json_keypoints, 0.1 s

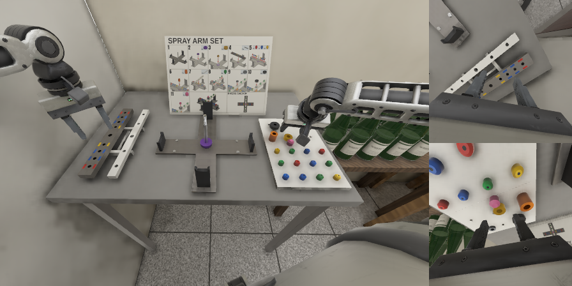R 415 -422 48, 40 -24 -88, 51 86 0, 54. L 550 170 117, -1 0 -100, -31 95 0, 58. Base. Head -20 46. Camera 115 -27 419, 65 -24 -72, -34 -94 0
{"right": {"points": [366.5, -392.8, 154.0, 396.1, -453.8, 48.3, 433.8, -390.3, 48.0]}, "left": {"points": [550.9, 170.3, 237.2, 538.1, 206.9, 117.1, 562.2, 132.8, 117.2]}, "base": [0.0, 0.0, 0.000], "head": [-0.349, 0.810]}

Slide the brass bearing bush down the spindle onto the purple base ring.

{"right": {"points": [366.7, -393.0, 152.8, 395.8, -453.4, 46.6, 433.5, -389.9, 46.5]}, "left": {"points": [575.8, 182.8, 203.6, 576.6, 221.5, 83.6, 574.2, 143.7, 83.7]}}
